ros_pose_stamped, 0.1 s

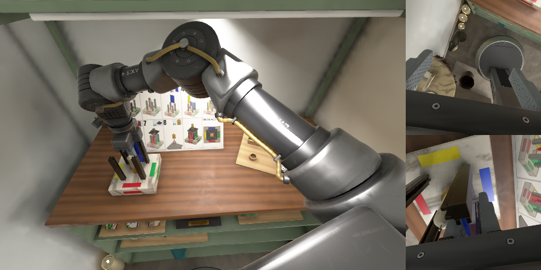R 564 58 88, 0 0 -100, 95 -31 0, 17. L 298 271 407, 16 7 -99, -13 -99 -9, 110. Base. Head -21 44. Camera 127 -30 539, 67 -26 -69, -37 -93 0
right_pose: {position: {x: 0.5640, y: 0.0585, z: 0.0879}, orientation: {x: 0.811, y: 0.585, z: 0.000, w: 0.001}}
right_gripper: {position: 0.0173}
left_pose: {position: {x: 0.2982, y: 0.2713, z: 0.4068}, orientation: {x: -0.994, y: 0.069, z: -0.077, w: 0.039}}
left_gripper: {position: 0.1100}
base: {forward: 0.0000, left: 0.0000, turn_left: 0.000}
head: {pan: -0.374, tilt: 0.763}

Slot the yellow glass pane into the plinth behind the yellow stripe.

right_pose: {position: {x: 0.5632, y: 0.0590, z: 0.1047}, orientation: {x: 0.811, y: 0.586, z: 0.000, w: 0.000}}
left_pose: {position: {x: 0.2978, y: 0.2715, z: 0.4070}, orientation: {x: -0.994, y: 0.069, z: -0.078, w: 0.039}}
base: {forward: -0.0001, left: 0.0000, turn_left: 0.000}
head: {pan: -0.372, tilt: 0.763}
